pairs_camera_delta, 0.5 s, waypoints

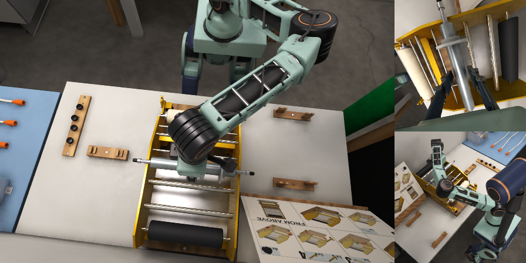R -11 98 650, -1 33 94, -11 94 -33, 45. Base. Camera 871, 1 -33 -94

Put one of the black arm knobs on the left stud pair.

position x=-2 y=-12 z=-31 rotation rx=+0.0 ry=-0.2 rz=-0.5 grip=+1 | base forward=+0 left=+0 turn_left=+0.0
